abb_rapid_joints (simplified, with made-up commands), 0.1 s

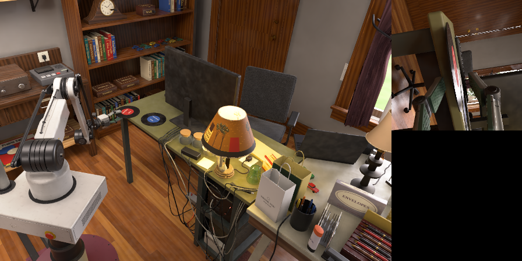R joints -18 79 162 -91 52 0, 872 64 3, 83 -56 1, -1 1 100, 40. Torso joints 266. Base. Camera -775 -753 1096, 82 14 -56, 20 -98 5
MoveAbsJ [-17.7,79.3,161.9,-90.8,51.9,0.1], v10, fine, tool0;
g_MoveTo 39.8;
Set_torso [265.6];
Set_base [0.0,0.0,0.0];

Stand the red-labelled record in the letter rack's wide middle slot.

MoveAbsJ [-17.7,79.3,161.8,-90.8,51.8,0.1], v10, fine, tool0;
g_MoveTo 0.0;
Set_base [0.1,0.1,0.0];
